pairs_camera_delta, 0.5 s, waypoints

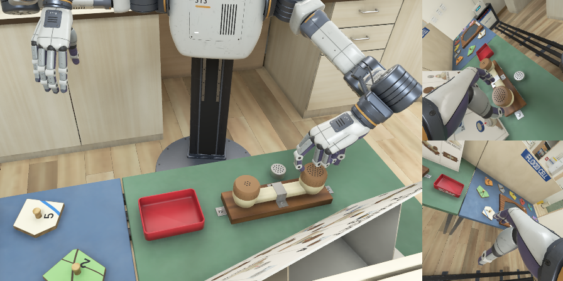R -321 -152 875, -5 75 66, -1 66 -75, 96, tips 15 -12 123, 21 106 124, 4 106 125, -13 107 122, -28 104 102. L 238 47 861, -5 75 66, 98 -9 18, 70, tips 15 -4 124, 24 -89 125, 7 -89 125, -10 -40 67, -21 -39 60. Camera 701, 5 -75 -66

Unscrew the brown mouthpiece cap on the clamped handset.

L: position x=-3 y=+19 z=+17 rotation rx=-0.7 ry=+12.4 rz=+10.7 grip=-4 thumb thumb_x=+0 thumb_y=-1 thumb_z=+0 index index_x=+0 index_y=+1 index_z=+0 middle middle_x=+0 middle_y=+1 middle_z=+0 ring ring_x=+0 ring_y=+0 ring_z=+0 little little_x=+1 little_y=+0 little_z=+0
